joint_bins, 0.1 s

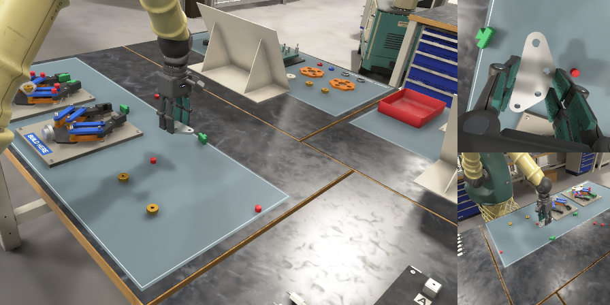R joints 144 10 1 104 -13 -41 118, 741 -294 95, 0 -1 -100, -92 39 -1, 47. Torso joints 562. Base. Camera -188 -677 648, 82 19 -54, 28 -95 9

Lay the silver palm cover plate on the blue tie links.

128 131 135 129 118 126 111 83 128 128 128 128
